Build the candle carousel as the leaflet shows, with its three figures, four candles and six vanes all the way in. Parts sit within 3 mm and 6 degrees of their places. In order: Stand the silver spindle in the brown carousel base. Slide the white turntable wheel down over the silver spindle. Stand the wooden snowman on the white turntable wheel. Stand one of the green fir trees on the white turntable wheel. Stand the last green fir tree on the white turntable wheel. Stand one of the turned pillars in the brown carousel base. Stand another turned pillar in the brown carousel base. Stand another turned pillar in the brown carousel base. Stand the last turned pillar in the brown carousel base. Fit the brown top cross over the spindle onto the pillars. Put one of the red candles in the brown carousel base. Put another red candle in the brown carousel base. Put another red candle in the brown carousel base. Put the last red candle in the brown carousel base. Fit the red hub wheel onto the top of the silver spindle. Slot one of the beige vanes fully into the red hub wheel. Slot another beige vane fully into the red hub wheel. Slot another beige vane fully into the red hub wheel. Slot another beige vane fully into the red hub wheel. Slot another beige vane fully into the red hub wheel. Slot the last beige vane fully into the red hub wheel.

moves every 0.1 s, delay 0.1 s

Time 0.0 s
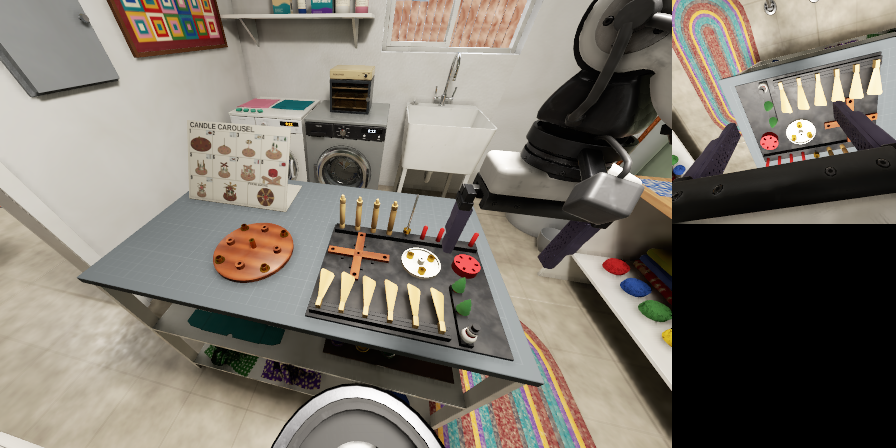C542 R551559299501600500403501522110e581544226

hold
R500498500
R500492500e500491500
R500483500e500483500
R500476500e500477501
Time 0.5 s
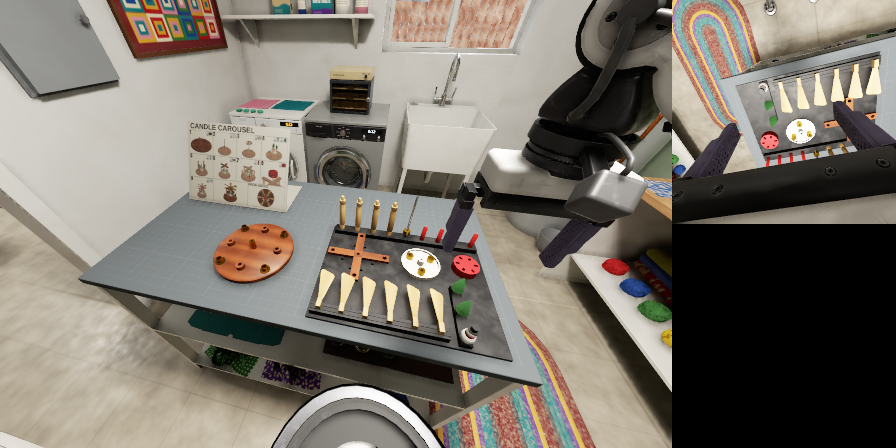C542 R551558299501600500403501522110e581545226

R500473500e499476501
R500476500e499477501
R500478500e500479500
R500479500e500479500
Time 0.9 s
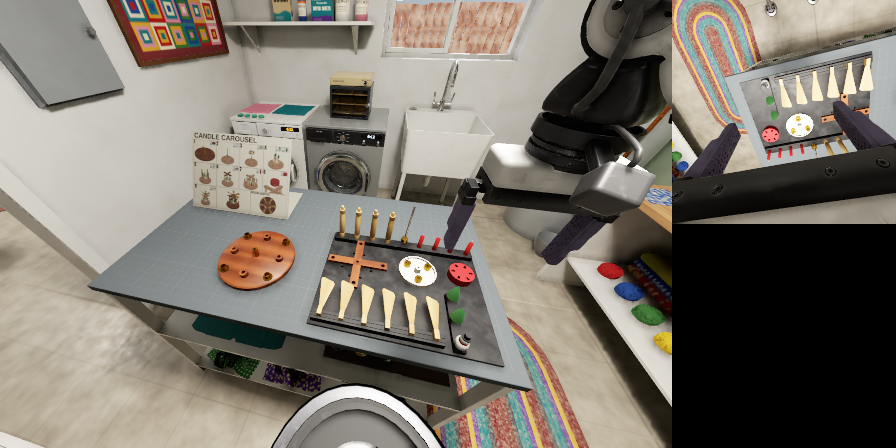C542 R551557299501600500403501522110e581544226

R500479500e500479500
R500480500e500480500
R500483500e501481500
R500488500e501484498
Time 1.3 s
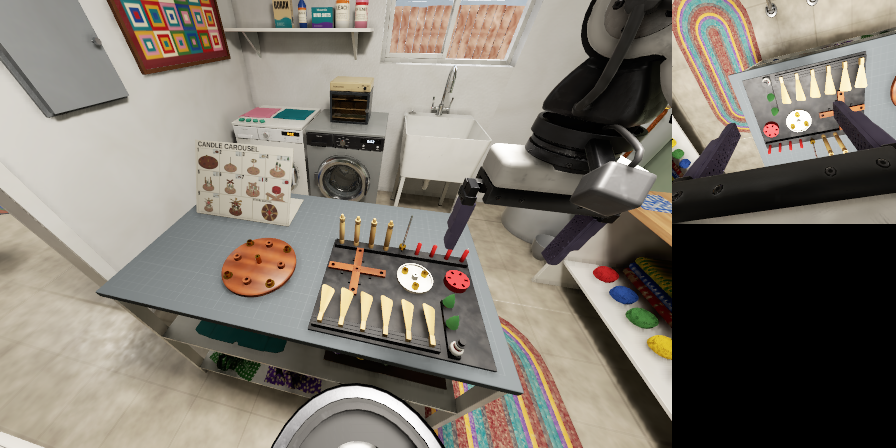C542 R551557299501600500403501522110e581544226

hold
hold
hold
hold
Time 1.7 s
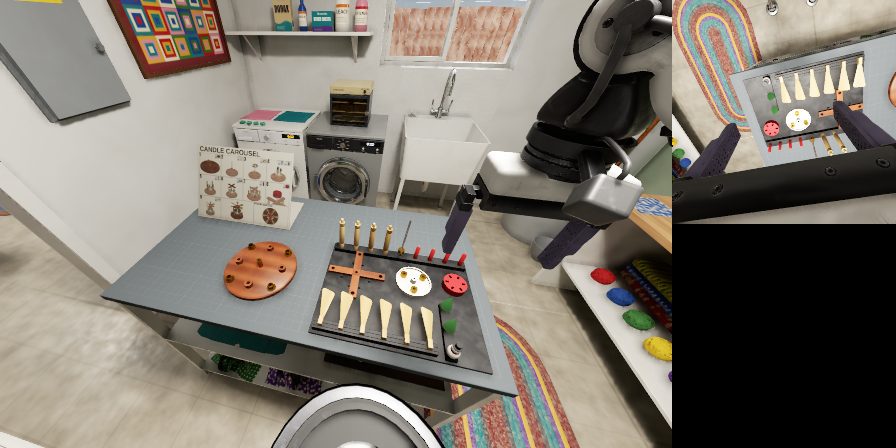C542 R551559299501600500403501522110e581544226

hold
B499502500
B497508500
B494518500
B491526500
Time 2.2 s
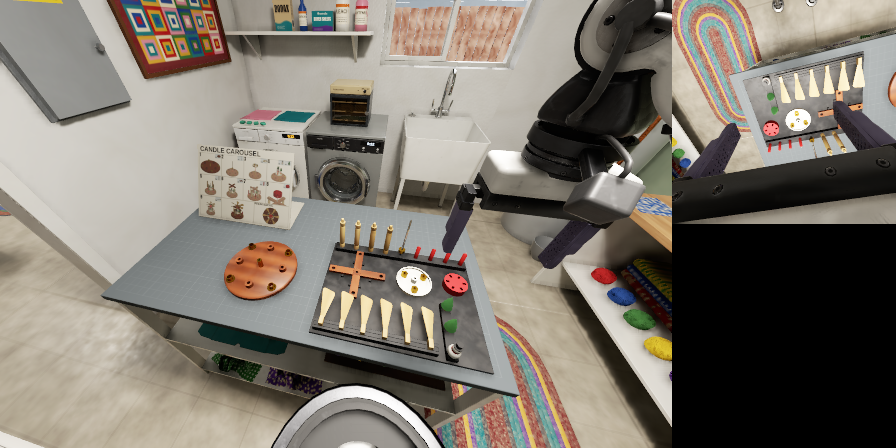C542 R551559299500600500403500522110e580544226

B489531500
B489530500
B491525500
B494516500
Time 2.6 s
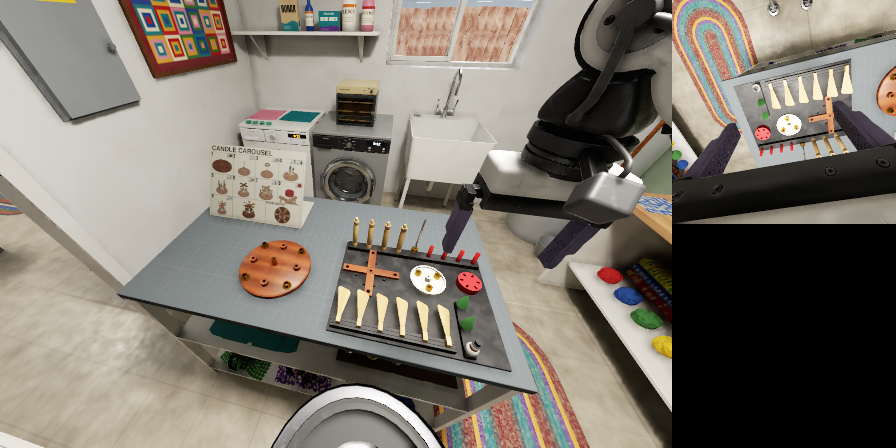C542 R551558299501600500403501522110e581544226

hold
hold
hold
hold
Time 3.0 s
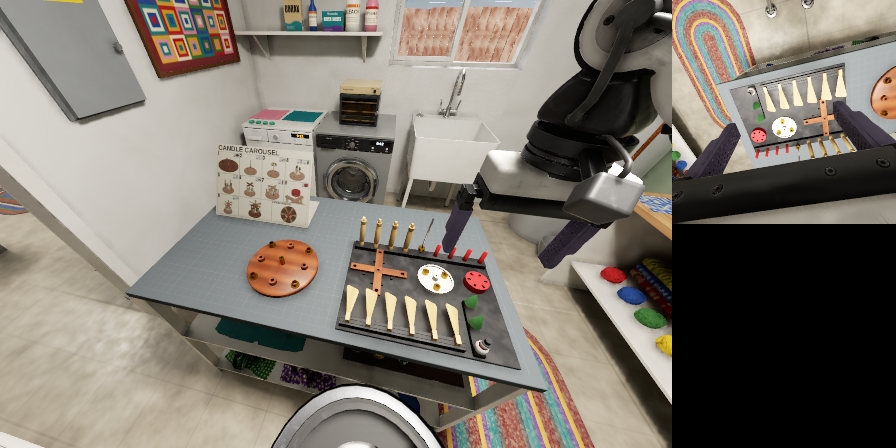C542 R551558299501600500403501522110e581544226

hold
hold
hold
R503506510500503500500
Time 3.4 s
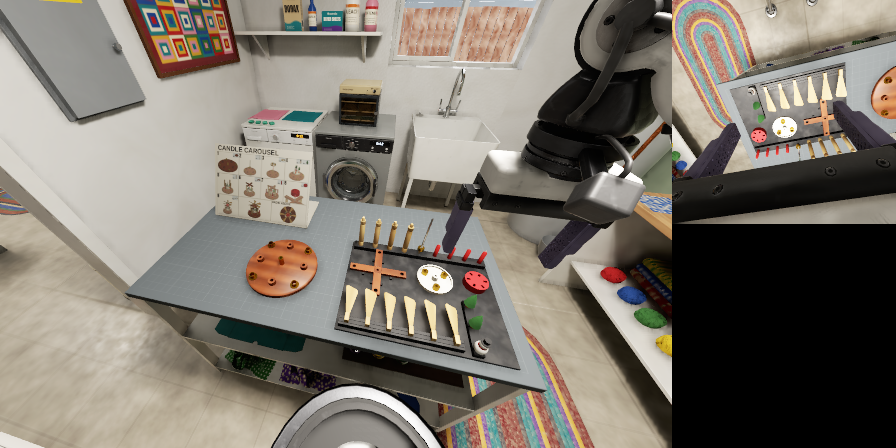C542 R551558299501600500403501522110e581544226

R505513522500507500491
R509520535500512500500
R511525544500516500472e505501529
R512529550500521500500
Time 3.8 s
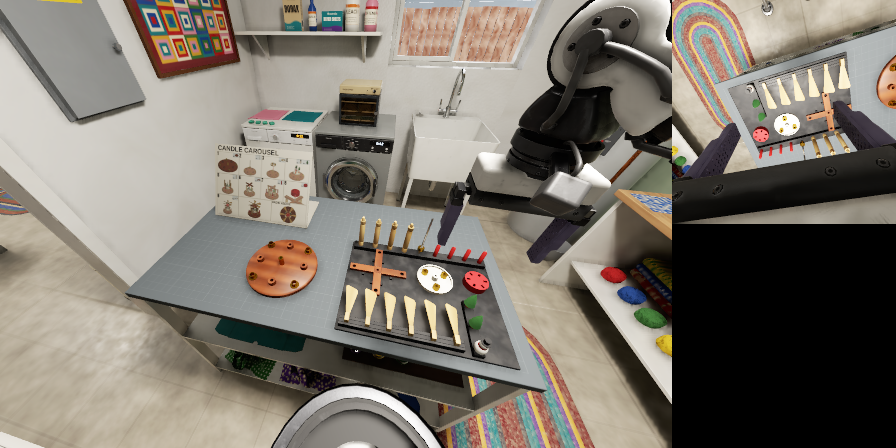C542 R553563307500600499405501531110e582544231

R513530553501524500466
R514530553501527500500
R514531553501528500476
R514531554501529500500
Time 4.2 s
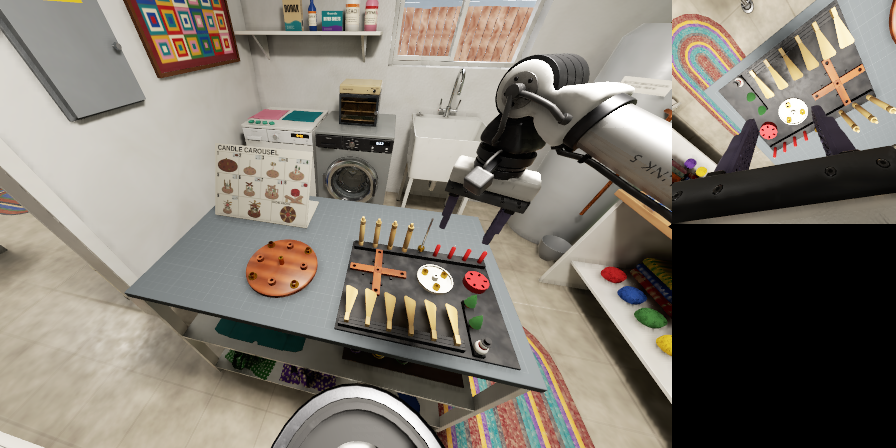C542 R559575328500600499420501560063e583543245

R514531554501529499477e496500540
R513531553501529499500e494502542
R513531553501528500500e494507543
R514532554501527500500
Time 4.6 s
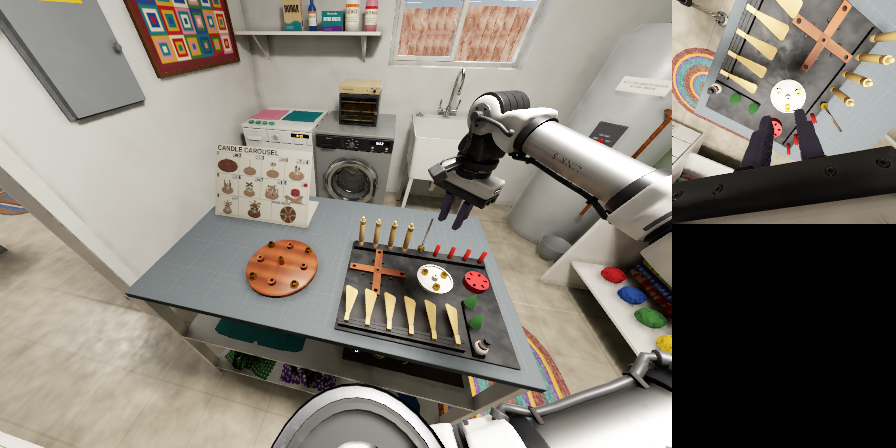C542 R564588350500600499451501587026e581544263

R514532553501525499500
R513531549501521499500
R512528543501517499500
R509522532501512500500
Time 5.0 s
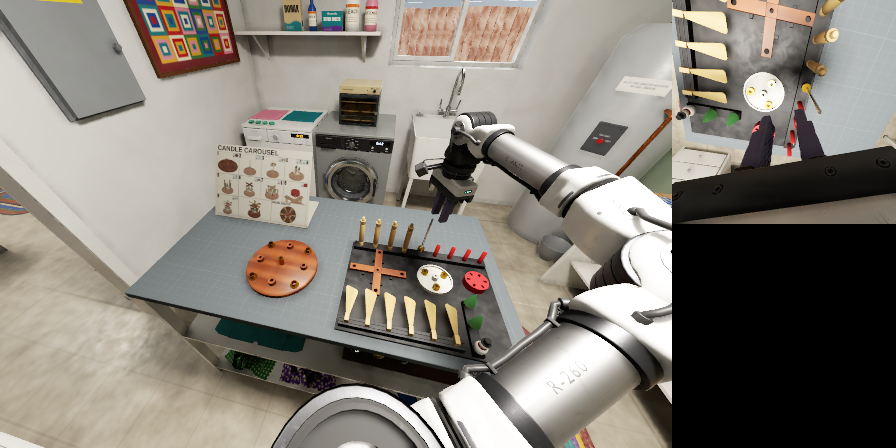C542 R570601371500600499484501599026e578550282

R506515521501507500500
R503508510
hold
hold
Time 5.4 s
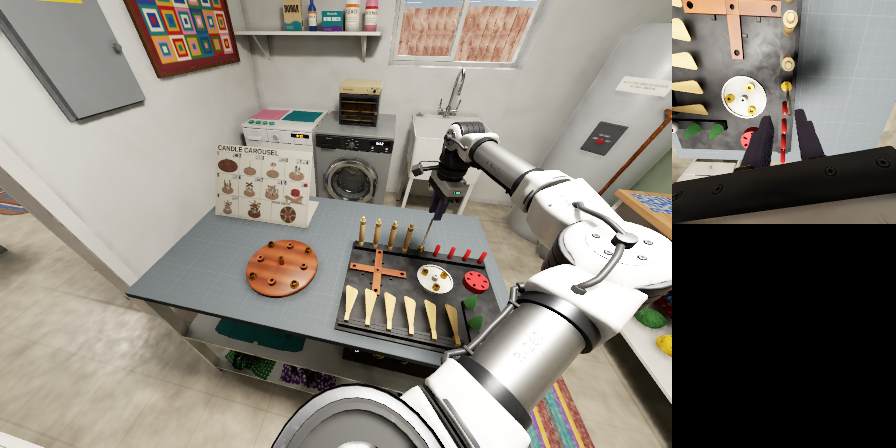C542 R573608380500600499496501600026e575555291

hold
R502507503499500501500
R503516506
R502525505499500501500
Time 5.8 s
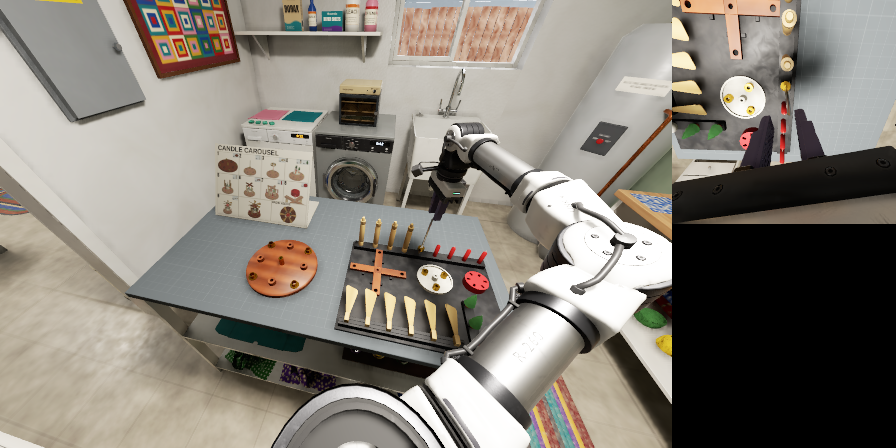C542 R573609381499600499496501600026e575555291

R500528502
R499529500
R499527499500500500500
R500523499
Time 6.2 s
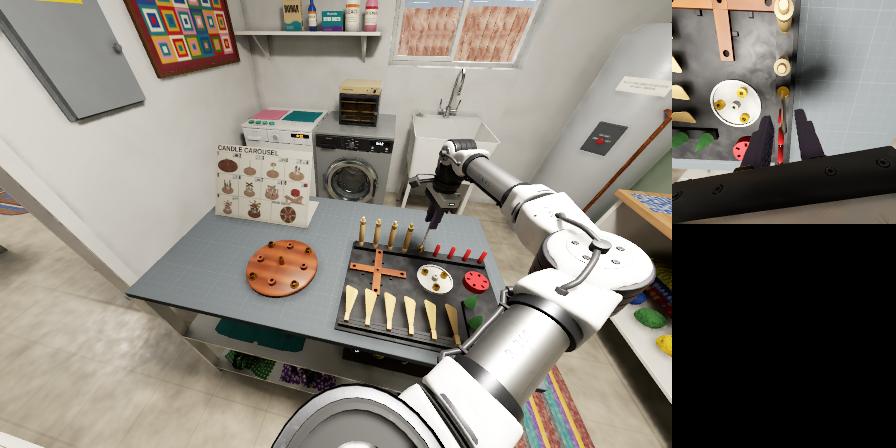C542 R574620382498600498496502600026e576561293

R500516499
R500508500
hold
hold
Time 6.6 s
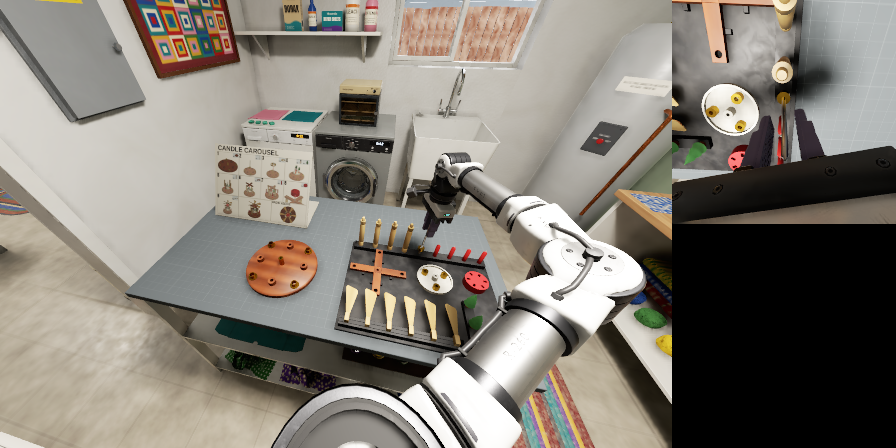C542 R574627382498600498496502600026e577564293

R500500500500500500474
hold
hold
hold
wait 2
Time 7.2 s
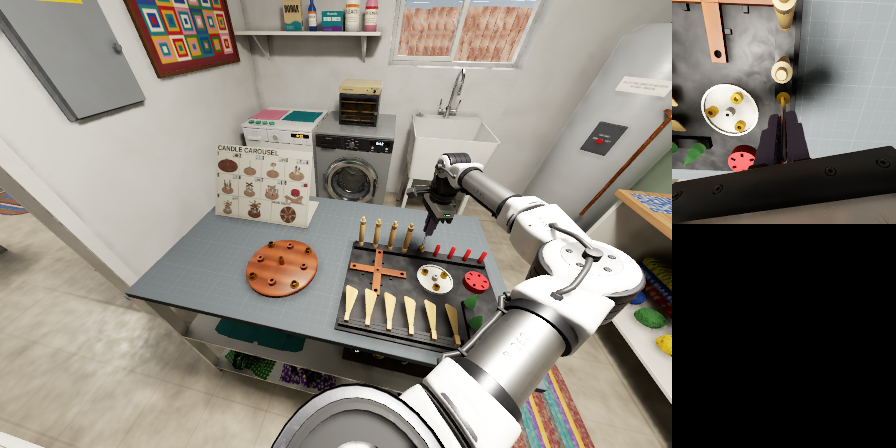C542 R574627382498600498496502600006e577564293

hold
hold
R500491500
R500483500
R499476499500501500500
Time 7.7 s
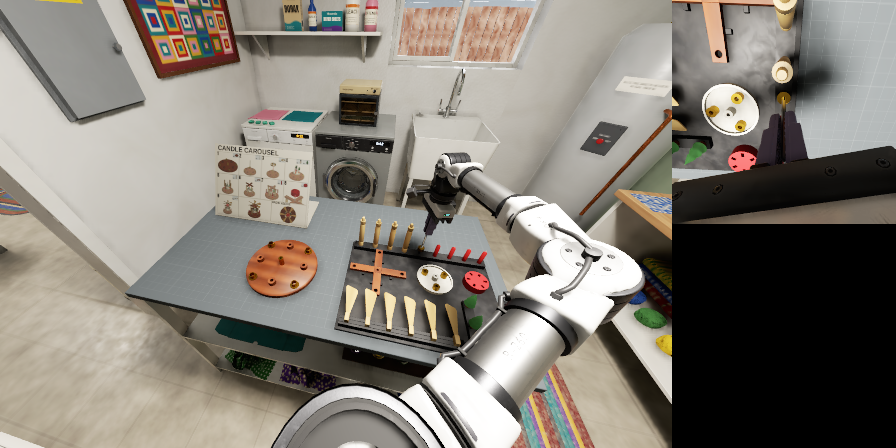C542 R573626382498600498496502600005e576564293

R498476497500502500500
R492477488500503500500
R484480479500504500500
R471485476500505500500
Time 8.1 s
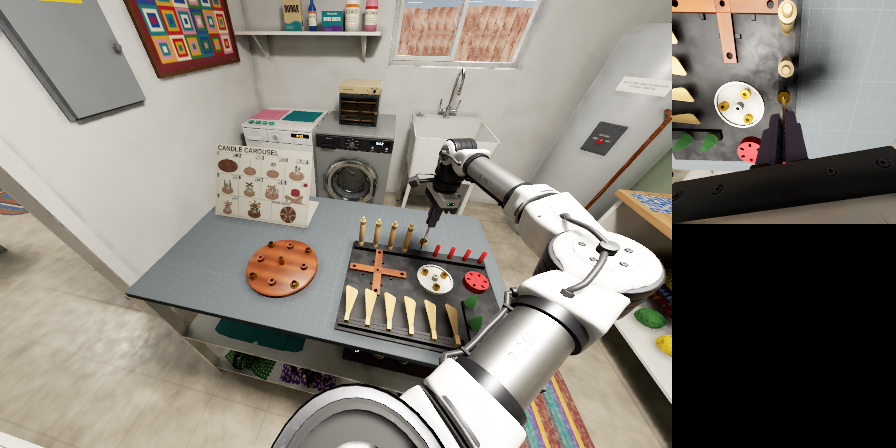C542 R572617380498600498499502600005e576559290

R459491478500506501500
R448495485500507500500
R441497490499508500500e495494505
R437497495500508500500e493501514
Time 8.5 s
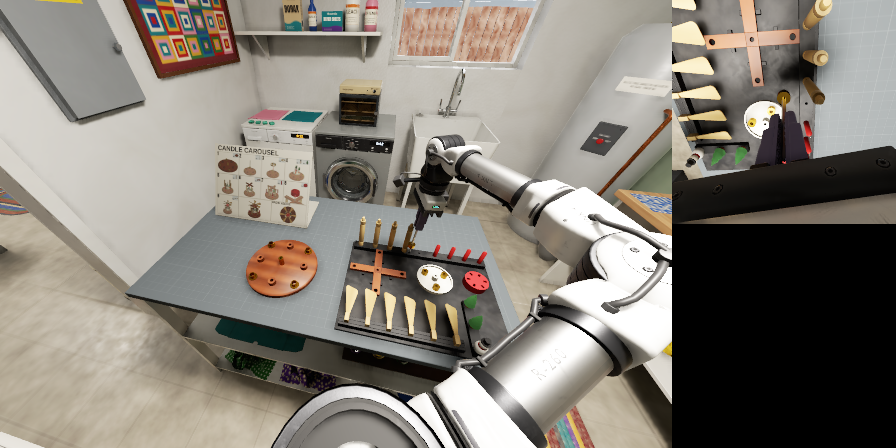C542 R557612371499600499507501600005e578553284

R436499497500508501500
R437499498500508501500
R437499499500508500500e483500526
R437499500500508500500e482506529
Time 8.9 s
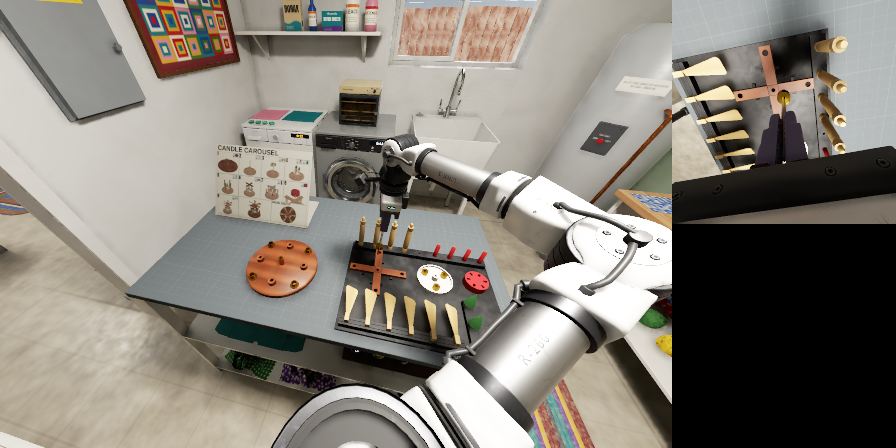C542 R530612370499600499519501598005e574552291

R437500500500508500500e479505530
R437499500500508500500
R437499499500508500500
R437500499500508500500
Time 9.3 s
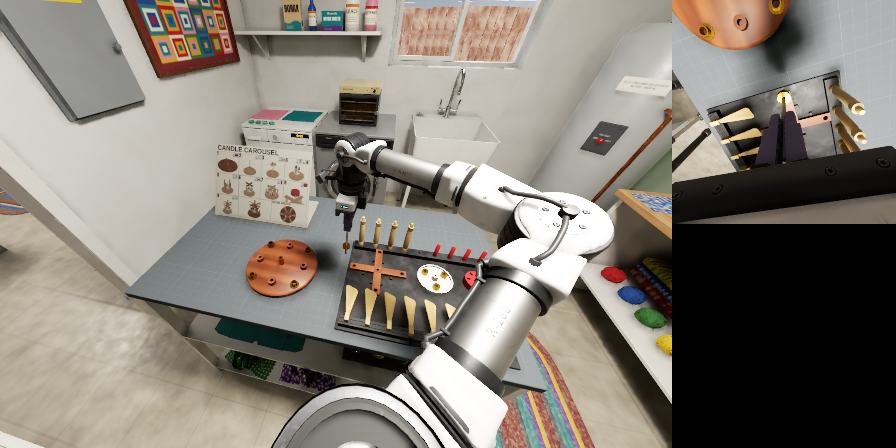C542 R504611370499600499530501595005e565552303

R437500500500507500500
R437500500500507500500e464510532
R438501500501506500500e462513531
R442503500501505500500
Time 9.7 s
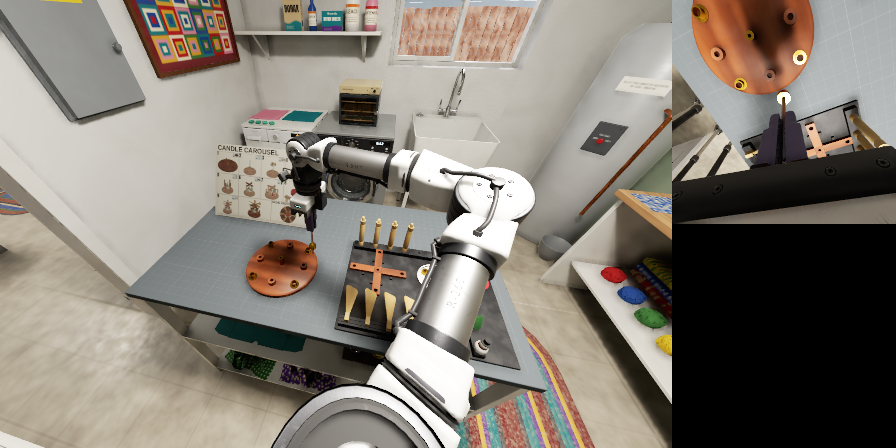C542 R478611371500600499540500592005e550552316

R448503500500504500500
R461503500500503500500
R475503500500502500500
R488501500
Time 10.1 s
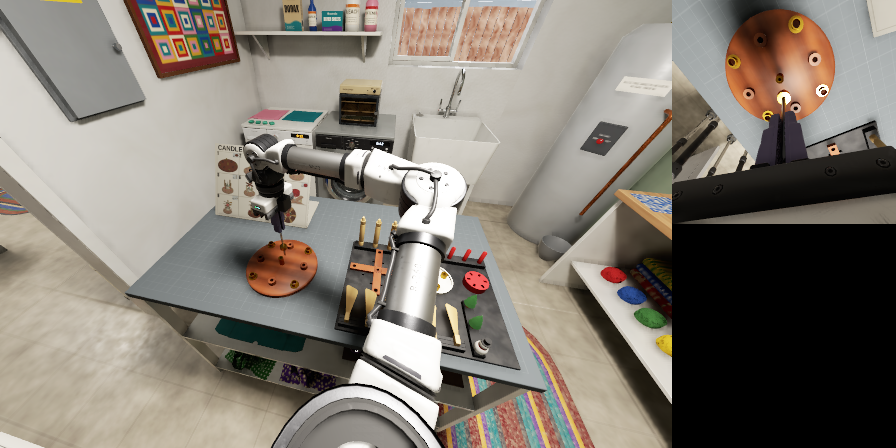C542 R457612371500600500546500589005e535554326

hold
hold
hold
hold
R500500500
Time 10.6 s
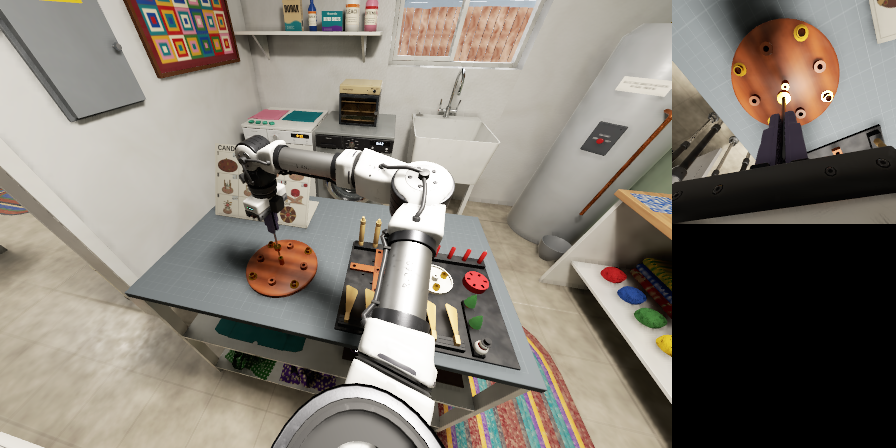C542 R453613371500600500547500588005e532554327

R500501500
R500503501
R500505502
R499505502
R499505502
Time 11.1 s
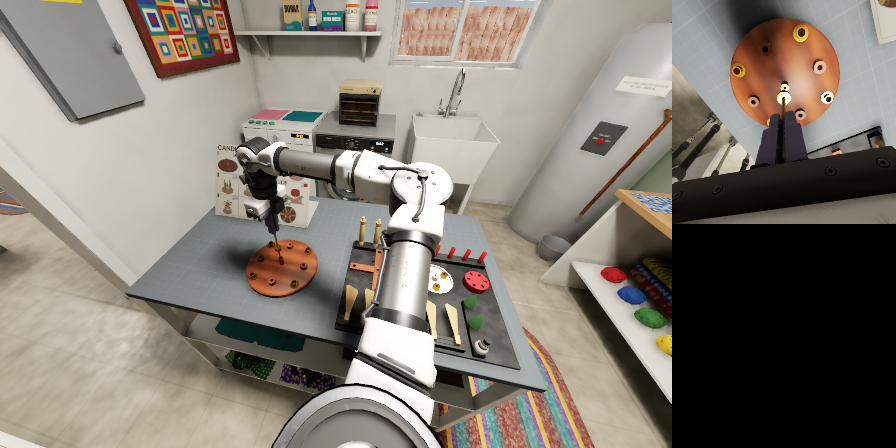C542 R453614371500600500547500588005e532555327

R500505501
R500505501
R500505501
R500505500
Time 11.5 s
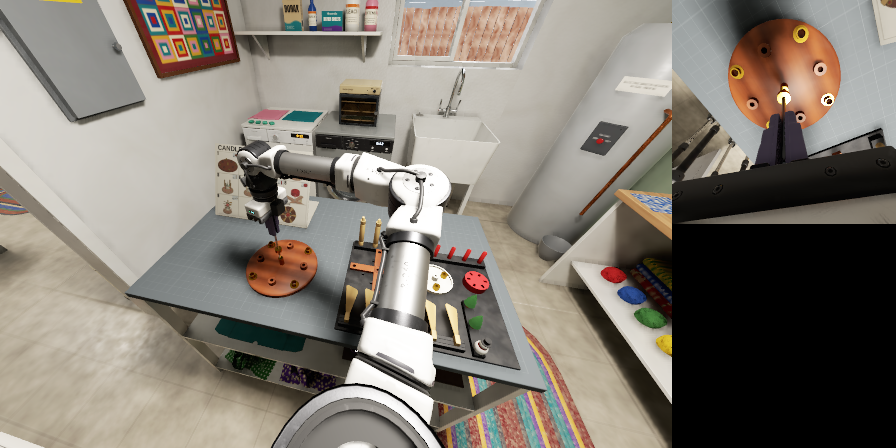C542 R453616372500600500547500588005e532556327

R500506500
R500506500
R500506500
R500505500
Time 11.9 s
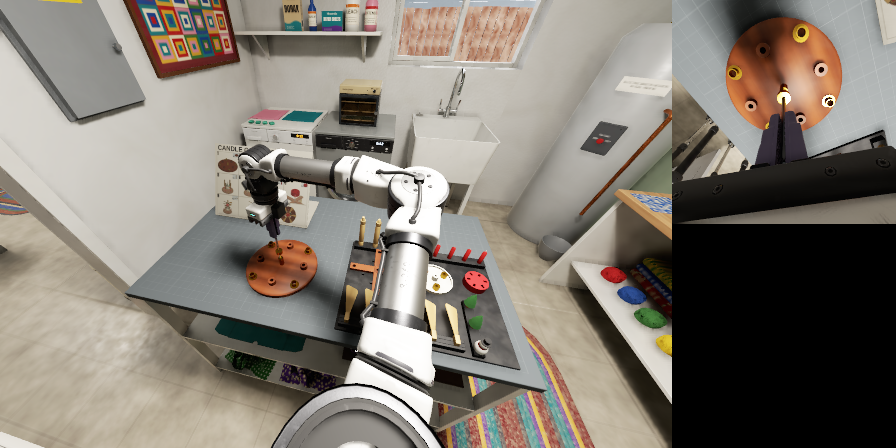C542 R453619372501600500547500588005e532557328

R499505500
R499505500
R500505500
R500505500
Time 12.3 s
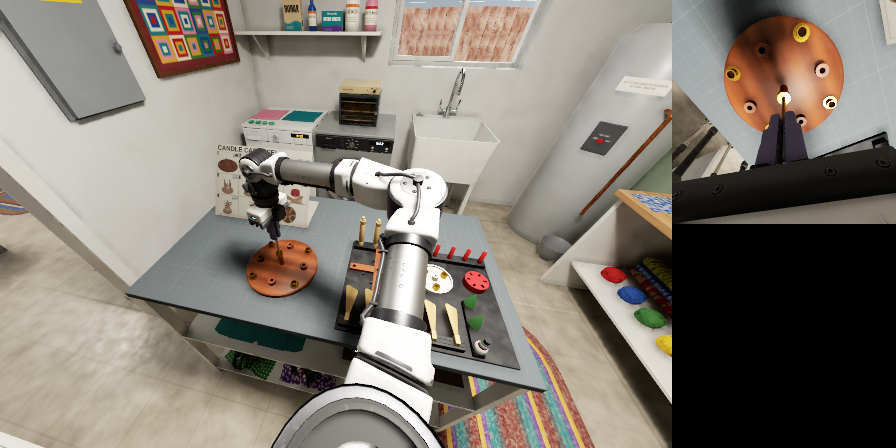C542 R453621372501600500547500588005e532558328

R500506500
R500506500
R499505500
R500503500
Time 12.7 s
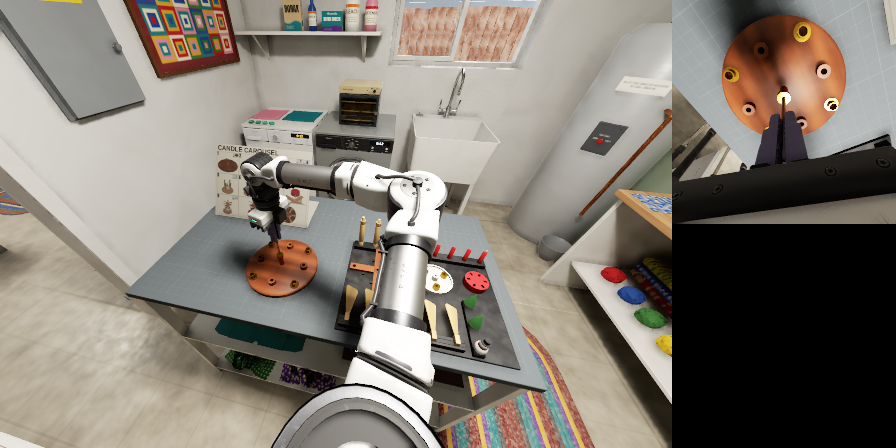C542 R453624372501600500547500588005e532559328

R500502500
R500501500500500500521
hold
hold
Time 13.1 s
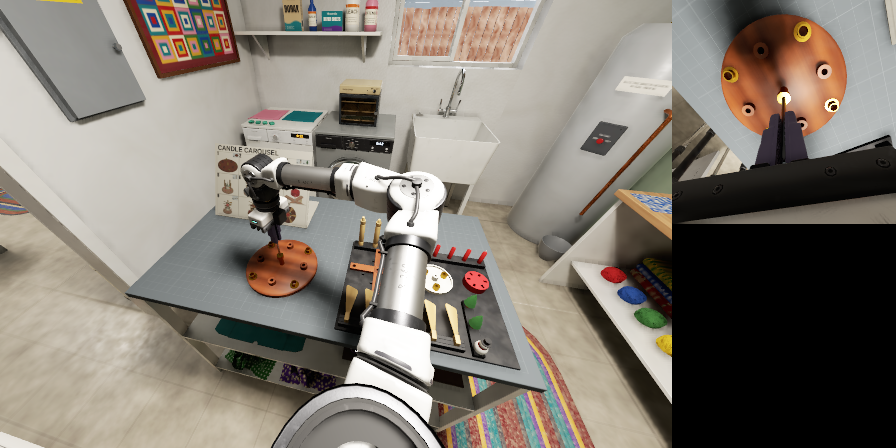C542 R453624372501600500547500588005e532560328

hold
hold
hold
hold
